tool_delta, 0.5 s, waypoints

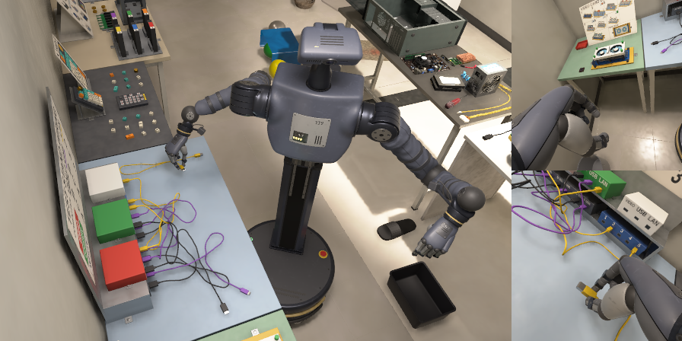R -248 1351 1248, 15 98 -15, -76 1 -65, 2, tips 17 35 125, 16 58 126, 7 45 63, -10 43 56, -22 42 51. L 566 1131 729, -16 98 12, 61 0 79, 16, tips 15 -25 124, 15 -70 125, 6 -43 74, -10 -40 66, -21 -39 60. Base. Camera 1423, 4 74 67, 100 -5 0

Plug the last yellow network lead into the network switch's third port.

R504565502482508571498t501517494i503481493m500499500r500500500l500500500 L500500500500500500501t500500500i500500500m500500500r500500500l500500500 B500500500
